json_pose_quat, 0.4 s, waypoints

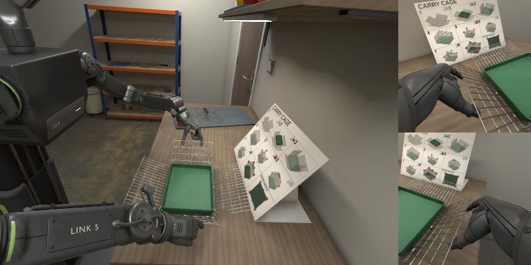R 514 -220 918, 1 52 -85, 100 -2 0, 52, tips 12 -4 105, 13 84 105, 5 37 63, -8 34 55, -18 33 50. L 517 203 916, -1 -52 -85, -100 1 0, 51, tips 12 4 105, 12 -83 105, 5 -36 63, -9 -34 56, -18 -33 50. Base. Camera 525 -568 1409, 2 87 -49, 100 1 6
{"right": {"position": [0.514, -0.220, 0.918], "rotation": [0.190, -0.686, -0.675, -0.195], "gripper": 0.052, "thumb": [0.012, -0.004, 0.105], "index": [0.013, 0.084, 0.105], "middle": [0.005, 0.037, 0.063], "ring": [-0.008, 0.034, 0.055], "little": [-0.018, 0.033, 0.050]}, "left": {"position": [0.517, 0.203, 0.916], "rotation": [0.193, 0.676, -0.686, 0.189], "gripper": 0.051, "thumb": [0.012, 0.004, 0.105], "index": [0.012, -0.083, 0.105], "middle": [0.005, -0.036, 0.063], "ring": [-0.009, -0.034, 0.056], "little": [-0.018, -0.033, 0.050]}, "base": [0.000, 0.000, 0.000]}

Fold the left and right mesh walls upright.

{"right": {"position": [0.514, -0.167, 0.952], "rotation": [0.099, -0.703, -0.697, -0.104], "thumb": [0.012, -0.005, 0.105], "index": [0.013, 0.083, 0.105], "middle": [0.005, 0.036, 0.063]}, "left": {"position": [0.518, 0.149, 0.950], "rotation": [0.101, 0.696, -0.704, 0.097], "gripper": 0.050, "thumb": [0.013, 0.004, 0.105], "index": [0.013, -0.083, 0.105]}}
